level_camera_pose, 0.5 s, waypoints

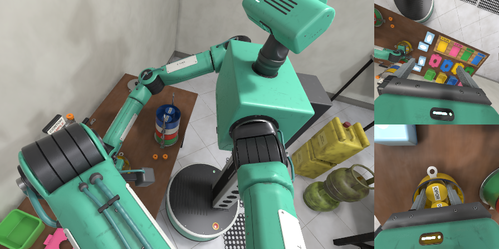R -240 937 397, 0 100 0, -100 0 9, 53. L -117 434 109, -1 100 -1, -6 -1 -100, 110. Base. Camera 1747, 11 78 62, 99 -13 0
R440734349500600500400500509053 L471609277499600499494499400110 B500500500

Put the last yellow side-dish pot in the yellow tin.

R440737349499600500400499509045
